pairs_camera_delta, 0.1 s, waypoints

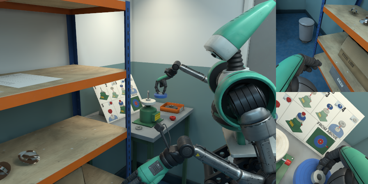R 162 0 1616, -1 97 24, -81 -15 57, 23, tips 15 28 124, 24 66 125, 6 65 125, -10 42 57, -22 41 51. L -8 306 821, -41 55 73, 71 -32 63, 96, tips 15 12 123, 21 -106 124, 4 -106 125, -13 -107 122, -28 -104 102. Base. Camera 569, 0 -97 -24

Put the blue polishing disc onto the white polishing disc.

R: position x=-15 y=-49 z=-37 rotation rx=+0.0 ry=-1.8 rz=-1.0 grip=-16 thumb thumb_x=+0 thumb_y=+5 thumb_z=-1 index index_x=+0 index_y=-3 index_z=-1 middle middle_x=+0 middle_y=-2 middle_z=-1 ring ring_x=+0 ring_y=+0 ring_z=+0 little little_x=+0 little_y=+1 little_z=+0 | L: position x=+1 y=+0 z=-1 rotation rx=+0.3 ry=+0.0 rz=+0.2 | base forward=+0 left=+0 turn_left=+0.0
